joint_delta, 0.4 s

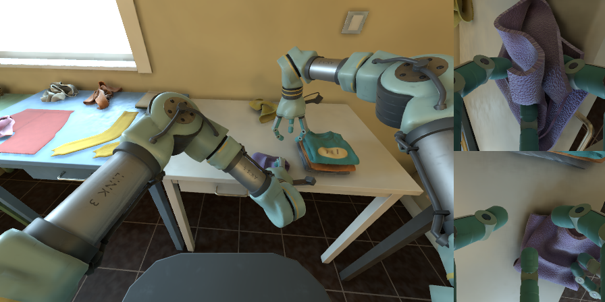R joints 108 17 -121 55 -102 104 19, 638 -228 915, -2 -18 -98, -94 35 -5, 45, tips 0 -30 147, 27 15 147, -26 15 147. L joints 99 -15 -123 102 63 -98 -158, 529 -161 839, 85 -17 -50, -49 -63 -61, 41, tips 0 31 146, 22 -13 146, -25 -15 147. Torso joints 261. Base. Head 0 41. Camera 111 -2 1304, 75 0 -66, 0 -100 0

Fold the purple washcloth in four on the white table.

R500500500500500500500499t500500500i500500500m500500500 L508500504511510491507474t500489497i489506495m512508495 B500500500 E500500
